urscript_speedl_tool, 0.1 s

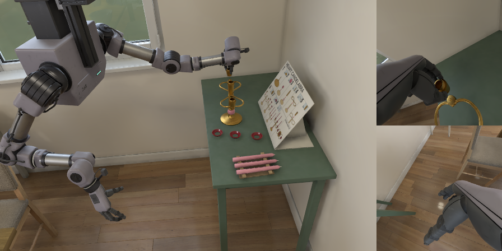R -376 963 737, 48 75 45, 5 48 -87, 96, tips 15 -12 123, 26 105 124, 5 106 125, -16 106 122, -40 102 103. L 153 799 1478, 1 100 1, 21 1 -98, 29, tips 15 -24 124, 22 -69 126, 5 -68 125, -12 -42 56, -28 -40 51. Base. Camera 1033, -6 62 78, 99 10 0

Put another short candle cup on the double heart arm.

speedl(in_tool([0.000, 0.000, 0.000, 0.00, 0.00, 0.00]), a=5) # right
rq_move(0) # right
set_thumb([0.000, 0.000, 0.000]) # right
set_index([0.000, 0.000, 0.000]) # right
set_middle([0.000, 0.000, 0.000]) # right
set_ring([0.000, 0.000, 0.000]) # right
set_little([0.000, 0.000, 0.000]) # right
speedl(in_tool([-0.017, 0.057, 0.003, -0.08, -0.05, -0.41]), a=5) # left
rq_move(216) # left
set_thumb([0.000, 0.000, 0.000]) # left
set_index([0.000, 0.000, 0.000]) # left
set_middle([0.000, 0.000, 0.000]) # left
set_ring([0.000, 0.000, 0.000]) # left
set_little([0.000, 0.000, 0.000]) # left
set_base([0.000, 0.000, 0.00])
